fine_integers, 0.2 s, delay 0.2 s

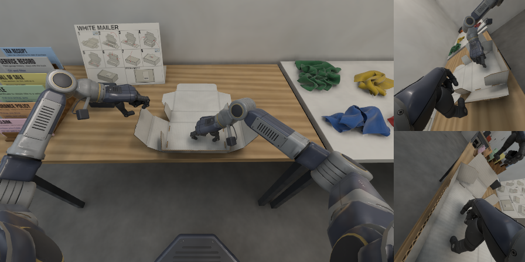R 524 -34 791, 15 -1 -99, 11 99 0, 41, tips 15 8 117, 15 85 118, 6 43 74, -10 40 66, -22 39 59. L 554 213 928, 19 -25 -95, -32 90 -30, 19, tips 16 -23 107, 17 -70 106, 6 -44 72, -10 -40 64, -21 -39 57. Base. Head 0 52. Camera 104 1 1377, 62 0 -78, 0 -100 0
52365,-3355,79087,1674,29905,-79,4130,1474,794,11739,1473,8520,11817,646,4328,7439,-991,4050,6633,-2151,3856,5907,55396,21267,92794,-5236,29192,-4300,1874,1603,-2315,10659,1706,-7023,10600,621,-4356,7154,-971,-3988,6351,-2088,-3910,5730,0,0,0,-11,9006

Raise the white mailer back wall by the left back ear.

52418,-3460,77796,1659,29952,-116,4379,1428,737,11821,1424,8869,11983,650,4377,7364,-998,4049,6563,-2127,3858,5907,65825,15262,90009,-3253,27429,-1796,1639,1653,-2436,10588,1688,-6815,10705,620,-4358,7383,-971,-3984,6624,-2117,-3899,5998,1,-4,1,-6,9006
